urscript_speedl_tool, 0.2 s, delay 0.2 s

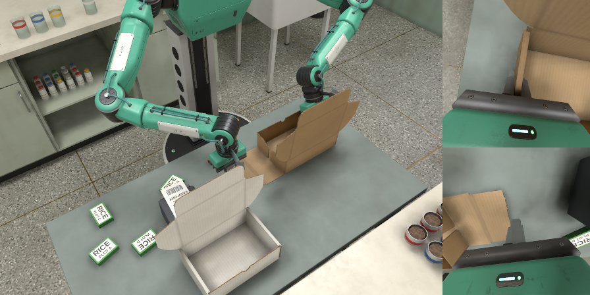R -19 1002 787, 2 100 0, -84 2 -55, 0. L 323 1026 1003, 26 88 -40, -84 0 -54, 9. Base. Camera 1048, -3 74 67, 100 5 0

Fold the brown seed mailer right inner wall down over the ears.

speedl(in_tool([-0.006, -0.010, 0.067, 0.00, 0.00, 0.00]), a=5) # right
rq_move(255) # right
speedl(in_tool([0.000, 0.000, 0.000, 0.00, 0.00, 0.00]), a=5) # left
rq_move(255) # left
set_base([0.000, 0.000, 0.00])
